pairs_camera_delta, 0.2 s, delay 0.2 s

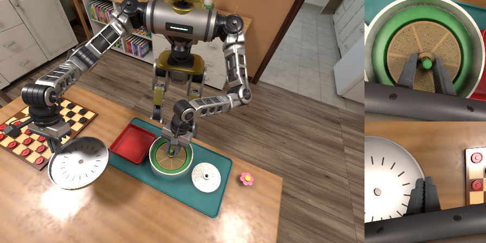R -437 99 575, -19 82 54, -95 -29 11, 3. L -43 128 687, -24 80 56, -89 -41 20, 27. Base. Camera 724, 8 -58 -81

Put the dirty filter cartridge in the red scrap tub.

R: position x=+0 y=+0 z=-1 rotation rx=-0.1 ry=+0.2 rz=-0.2 grip=-3 | L: position x=+1 y=-10 z=-14 grip=-27
